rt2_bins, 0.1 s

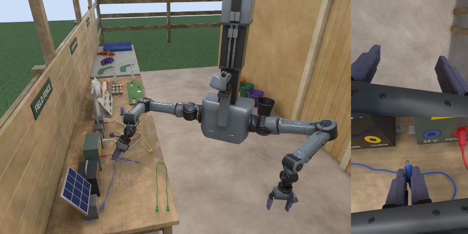R 462 -604 111, 41 -40 -82, -74 -67 -4, 12. L 395 402 23, 14 -6 -99, 37 -92 11, 94. Base. Camera 1463 249 1127, -80 -34 -50, -39 92 0

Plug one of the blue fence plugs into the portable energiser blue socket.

0 128 116 120 129 129 121 254 128 128 128 128 128 128 0 128 128 128
